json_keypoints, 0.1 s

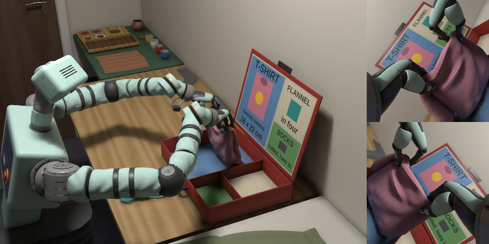R 734 -79 973, 42 4 -91, 83 38 40, 2, tips 11 28 105, 18 41 105, 3 43 106. L 736 45 973, 42 -4 -91, -83 38 -40, 2, tips 14 -31 105, 18 -47 106, 3 -45 106. Base. Camera 44 -1393 1882, 32 80 -51, 93 -38 -2
{"right": {"points": [683.6, -84.4, 1081.7, 724.8, -83.2, 968.5, 742.9, -74.8, 977.3], "thumb": [11.2, 27.5, 105.1], "index": [18.3, 40.7, 105.1], "middle": [3.2, 43.2, 106.5]}, "left": {"points": [684.7, 48.8, 1081.7, 726.4, 48.8, 968.6, 744.8, 40.3, 977.6], "thumb": [13.9, -31.2, 104.6], "index": [17.5, -46.8, 106.3], "middle": [3.4, -45.1, 106.0]}, "base": [0.0, 0.0, 0.000]}

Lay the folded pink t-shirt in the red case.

{"right": {"points": [668.5, -85.5, 1065.9, 709.5, -83.6, 952.7, 726.1, -75.9, 960.6], "thumb": [18.3, 69.7, 81.0], "index": [13.5, 14.1, 87.7], "middle": [4.9, 27.2, 96.3]}, "left": {"points": [670.3, 48.6, 1067.6, 711.0, 48.5, 954.3, 727.8, 40.8, 962.1], "thumb": [18.0, -69.0, 81.3], "index": [15.6, -18.8, 90.3], "middle": [4.4, -29.8, 96.7]}}
